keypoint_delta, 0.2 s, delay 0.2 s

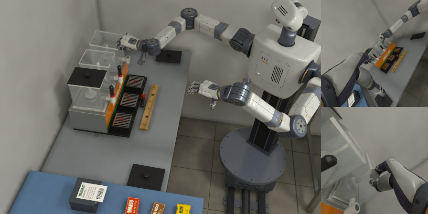R -218 1208 1586, -52 69 50, -77 -63 8, 1, tips 16 38 124, 24 55 125, 8 54 126, -10 43 56, -22 42 51. L 185 1069 1059, -26 93 24, 69 36 -63, 96, tips 15 12 123, 21 -106 124, 4 -106 125, -13 -107 122, -28 -104 102. Base. Camera 1527, 0 73 68, 100 -1 0

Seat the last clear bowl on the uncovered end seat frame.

R496500508496498499503504498t503519493i499496499m496484490r500500500l500500500 L501500500 B500500500
